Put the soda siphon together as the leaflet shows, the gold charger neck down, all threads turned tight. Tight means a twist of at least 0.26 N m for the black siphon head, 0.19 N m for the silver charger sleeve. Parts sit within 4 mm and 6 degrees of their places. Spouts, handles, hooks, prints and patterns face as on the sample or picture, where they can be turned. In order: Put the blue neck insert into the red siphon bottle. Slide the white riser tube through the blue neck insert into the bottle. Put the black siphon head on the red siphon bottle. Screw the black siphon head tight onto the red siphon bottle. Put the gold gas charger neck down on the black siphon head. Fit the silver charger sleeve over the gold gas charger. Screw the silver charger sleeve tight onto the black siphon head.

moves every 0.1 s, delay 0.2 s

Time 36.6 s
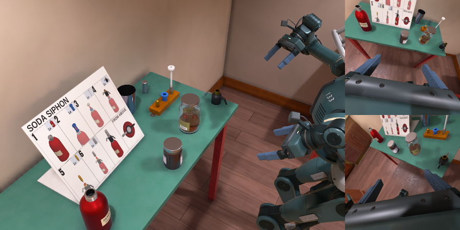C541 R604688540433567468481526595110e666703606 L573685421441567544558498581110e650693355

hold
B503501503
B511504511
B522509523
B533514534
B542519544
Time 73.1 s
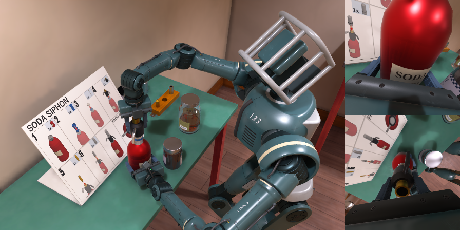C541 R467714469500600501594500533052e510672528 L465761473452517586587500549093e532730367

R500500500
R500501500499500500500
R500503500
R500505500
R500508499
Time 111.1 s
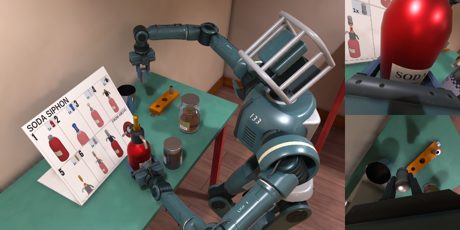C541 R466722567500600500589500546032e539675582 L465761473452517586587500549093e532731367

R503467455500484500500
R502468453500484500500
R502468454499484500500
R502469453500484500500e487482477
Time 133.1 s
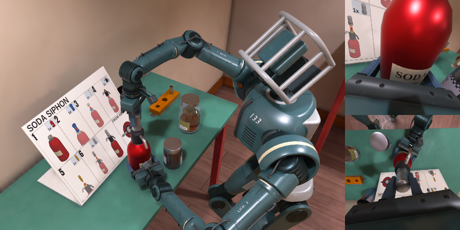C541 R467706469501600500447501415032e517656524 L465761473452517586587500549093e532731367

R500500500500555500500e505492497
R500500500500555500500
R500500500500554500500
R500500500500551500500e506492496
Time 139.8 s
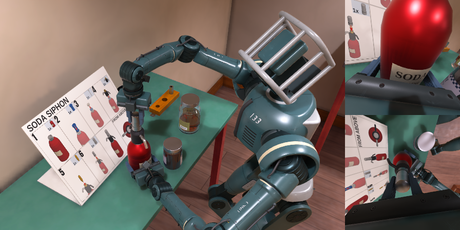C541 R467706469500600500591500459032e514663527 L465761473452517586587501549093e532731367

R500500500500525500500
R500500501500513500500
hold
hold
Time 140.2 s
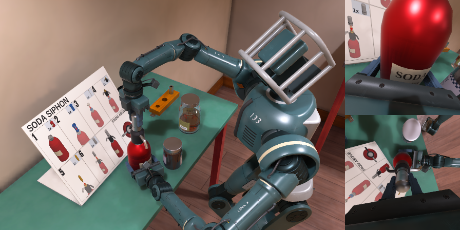C541 R467706469500600500567500426032e514661526 L465761473452517586587501549093e532730367

hold
R500500500500512500500
R500500500500525500500
R500500500500539500500e504493498
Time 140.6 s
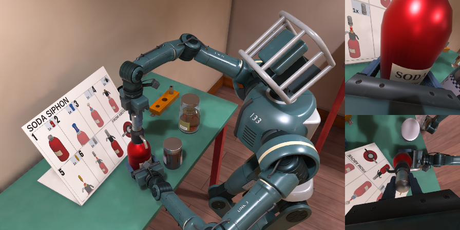C541 R467706469500600500562500421032e514661526 L465761473452517586587500549093e532730367

R500500500500548500500
R500500500500553500500
R500500501500553500500e504492498
R500500501500554500500
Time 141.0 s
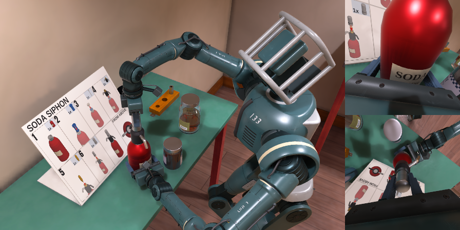C541 R467706469500600500501500400032e516659526 L465761473452517586587500549093e532731367

R501500500500554500500
R500500500500554500500e504492497
R499500500499556500500
R499500500500557500500
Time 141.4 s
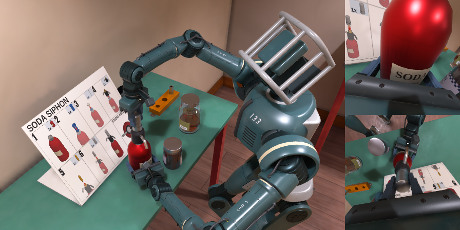C541 R467706469500600500433500426032e517656525 L465761473454517587588500547093e531728367

R499500499500558500500e506491495
R500500498499557500500
R500500499499555500500
R499500499500543501500e505493496
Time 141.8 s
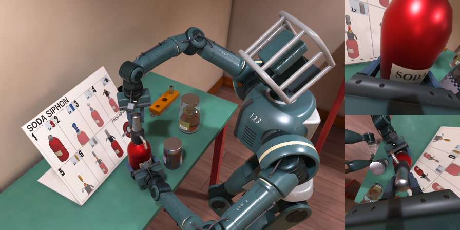C541 R467706469501600500400501495033e519652523 L465761473454517587589499546093e531728367

R499500500500528501500
R500500500500516500500
hold
R499500500
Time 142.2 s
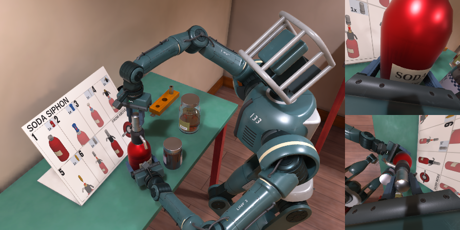C541 R468706469501600500407500537033e521651522 L465761473454517587588500547093e531728367

hold
R499500500500503500510 L499501500500497500510
R499500500500503500509
hold
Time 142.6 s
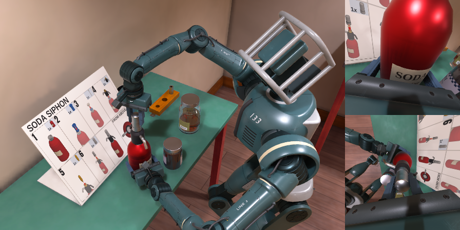C541 R467706469500600500407500537036e521651522 L465762473454518587588500547096e531728367

R500500500
R500499500500501500513 L500499500500499501507
R500496500 L502499497
R500491500 L504499492
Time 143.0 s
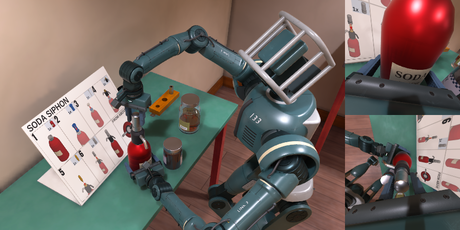C541 R467706469500600500408500539044e521651522 L465761473452517586587500549110e532731367

R501483499 L508497484
R501476500 L513495477
R502470501 L517492472
R504467501e509489494 L520490470
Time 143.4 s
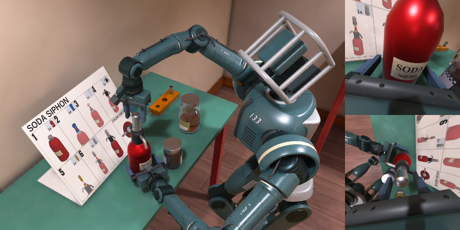C541 R467700469501600500408500540054e522649521 L468760467451517586587500549110e536729361

R507468503e511487495 L520487473
R510472504e510489501 L519486479
R509480505e507492505 L515487486
R507488504e505494505 L510490493
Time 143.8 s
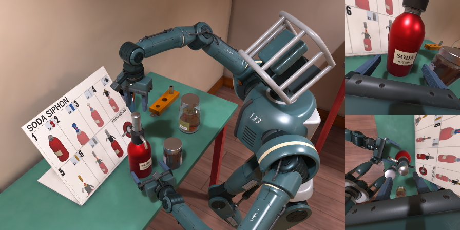C541 R470686470500600500408500540054e525645519 L477755456451517586587500549110e545724350

R504495502500500500500e504497503 L505495497
hold
hold
hold
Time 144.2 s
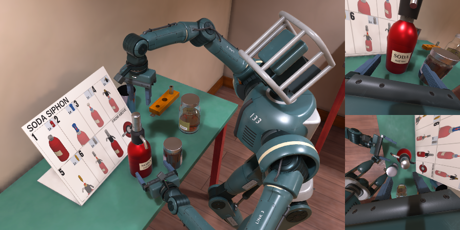C541 R472683471500600500408500540054e527643521 L479753453451517586587500549110e547722348

hold
R500501500
hold
hold
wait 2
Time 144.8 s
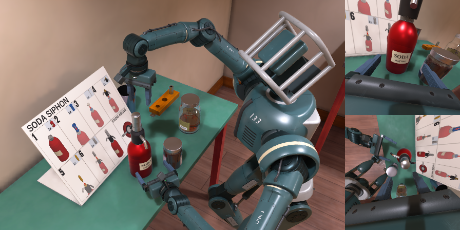C541 R472683471500600500408500540054e527643521 L479753454452517586587500549110e547722348

hold
hold
hold
hold
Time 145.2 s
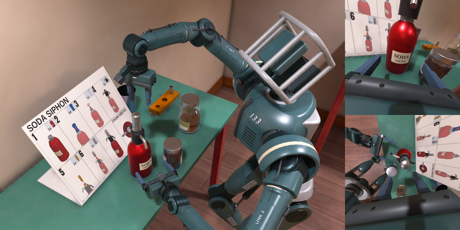C541 R472683471500600500408500540054e527643521 L479753454452517586587500549110e547722348

hold
hold
hold
hold
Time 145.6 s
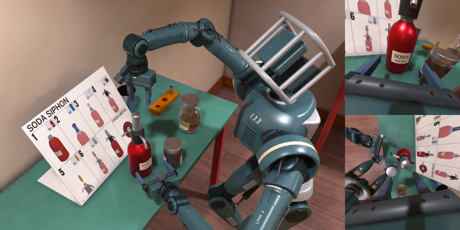C541 R472683471500600500408500540054e527643521 L479753454452517586587500549110e547722348

done
